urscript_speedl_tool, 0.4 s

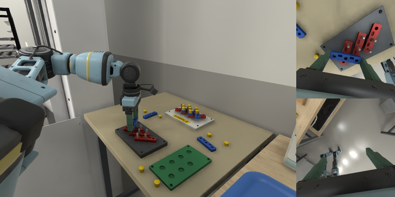R 102 92 -374, 0 100 0, 1 0 -100, 110. L -66 331 592, -1 100 0, -15 0 -99, 81. Base. Camera 388, -1 36 93, 100 2 0

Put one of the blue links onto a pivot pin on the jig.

speedl(in_tool([0.000, 0.000, 0.000, 0.00, 0.00, 0.00]), a=5) # right
rq_move(0) # right
speedl(in_tool([0.000, 0.000, 0.035, -0.01, -0.01, 0.01]), a=5) # left
rq_move(89) # left
set_base([0.000, 0.000, 0.000])
